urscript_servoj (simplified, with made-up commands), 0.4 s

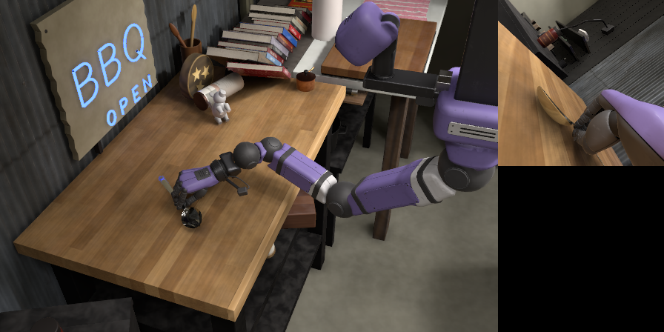R joints 15 43 70 -66 -32 9, 706 58 939, 51 24 -83, 52 68 51, 0, tips 15 41 121, 20 51 120, 4 52 123, -12 47 119, -28 50 106. Torso joints 180. Base. Camera 57 1006 1982, 32 -71 -63, -93 -38 -5
servoj([0.2702, 0.7485, 1.2271, -1.1474, -0.5615, 0.1564])
rq_move(255)
set_thumb([0.015, 0.041, 0.121])
set_index([0.020, 0.051, 0.120])
set_middle([0.004, 0.052, 0.123])
set_ring([-0.012, 0.047, 0.119])
set_little([-0.028, 0.050, 0.106])
set_torso([0.180])
set_base([0.000, 0.000, 0.0000])

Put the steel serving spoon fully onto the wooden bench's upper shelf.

servoj([0.2725, 0.7730, 1.2468, -1.1789, -0.5816, 0.2120])
set_thumb([0.017, 0.057, 0.114])
set_index([0.020, 0.043, 0.117])
set_middle([0.004, 0.046, 0.119])
set_ring([-0.012, 0.046, 0.119])
set_little([-0.028, 0.050, 0.107])
